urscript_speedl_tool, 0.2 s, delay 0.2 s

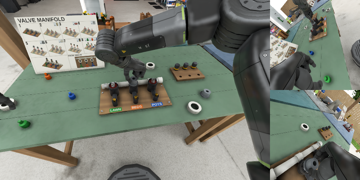R 0 343 375, 0 100 1, 80 -1 59, 17, tips 15 24 124, 15 66 126, 7 45 62, -10 43 56, -22 42 51. L -445 318 178, 0 100 0, -79 0 -62, 28, tips 15 -17 124, 15 -77 125, 6 -43 74, -10 -40 66, -22 -40 59. Base. Head -6 41. Camera 440, 1 75 66, 100 -1 0

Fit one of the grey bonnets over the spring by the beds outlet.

speedl(in_tool([0.002, 0.003, 0.000, -0.01, 0.00, -0.38]), a=5) # right
rq_move(251) # right
set_thumb([0.000, 0.000, 0.000]) # right
set_index([0.000, 0.000, 0.000]) # right
set_middle([0.000, 0.000, 0.000]) # right
set_ring([0.000, 0.000, 0.000]) # right
set_little([0.000, 0.000, 0.000]) # right
speedl(in_tool([0.000, 0.000, 0.000, 0.00, 0.00, 0.00]), a=5) # left
rq_move(181) # left
set_thumb([0.000, 0.000, 0.000]) # left
set_index([0.000, 0.000, 0.000]) # left
set_middle([0.000, 0.000, 0.000]) # left
set_ring([0.000, 0.000, 0.000]) # left
set_little([0.000, 0.000, 0.000]) # left
set_base([0.000, 0.000, 0.00])
set_head([0.00, 0.00])
